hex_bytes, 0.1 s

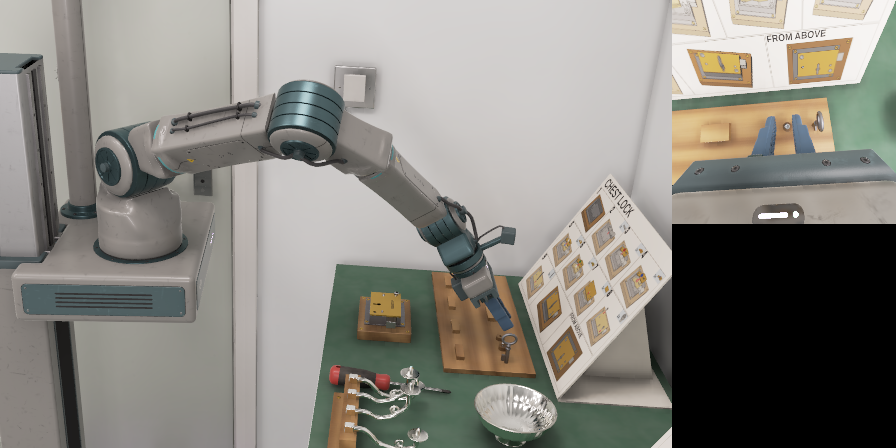R 333 707 1266, 58 81 -3, -6 0 -100, 21. Base. Camera 779, 2 39 92, 100 -4 0

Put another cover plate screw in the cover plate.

7DE809835800800800CF8800800800
